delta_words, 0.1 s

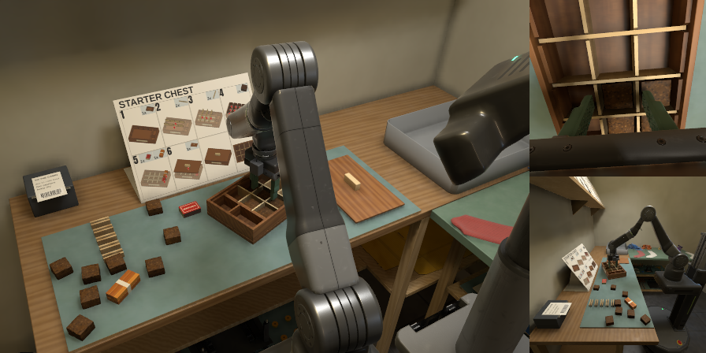R 17 836 1045, 0 100 0, 75 0 -66, 62. Base. Camera 1741, 1 60 80, 100 -2 0

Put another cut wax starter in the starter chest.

R left 1 up 6
